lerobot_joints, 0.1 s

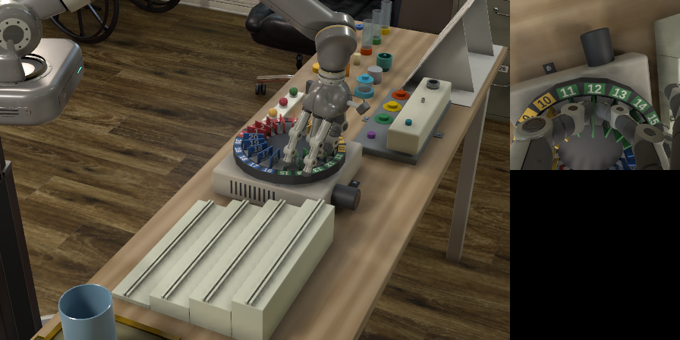R joints -27 64 -35 70 -126 -69 -44, 725 80 134, -4 -3 -100, -63 -77 5, 0, tips 0 -13 175, 30 97 176, 0 9 177, -30 95 176. Torso joints 941. Base. Camera 678 -1537 1104, -6 84 -54, 100 7 0
{"j1.pos": -26.8, "j2.pos": 63.8, "j3.pos": -34.9, "j4.pos": 70.4, "j5.pos": -125.6, "j6.pos": -69.3, "j7.pos": -43.6, "grip.pos": 0, "thumb_x.pos": 0.0, "thumb_y.pos": -12.5, "thumb_z.pos": 174.9, "index_x.pos": 30.3, "index_y.pos": 97.1, "index_z.pos": 175.7, "middle_x.pos": 0.0, "middle_y.pos": 8.6, "middle_z.pos": 177.3, "ring_x.pos": -30.3, "ring_y.pos": 94.9, "ring_z.pos": 176.4, "t1.pos": 940.9, "forward.pos": 0.0, "left.pos": 0.0, "turn_left.pos": 0.0}

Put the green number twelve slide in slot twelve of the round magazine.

{"j1.pos": -26.8, "j2.pos": 63.8, "j3.pos": -34.9, "j4.pos": 70.4, "j5.pos": -125.6, "j6.pos": -69.3, "j7.pos": -43.6, "grip.pos": 0, "thumb_x.pos": 0.0, "thumb_y.pos": -14.5, "thumb_z.pos": 174.9, "index_x.pos": 30.3, "index_y.pos": 96.8, "index_z.pos": 175.9, "middle_x.pos": 0.0, "middle_y.pos": 9.6, "middle_z.pos": 177.3, "ring_x.pos": -30.3, "ring_y.pos": 94.9, "ring_z.pos": 176.5, "t1.pos": 940.9, "forward.pos": -0.1, "left.pos": 0.0, "turn_left.pos": 0.0}
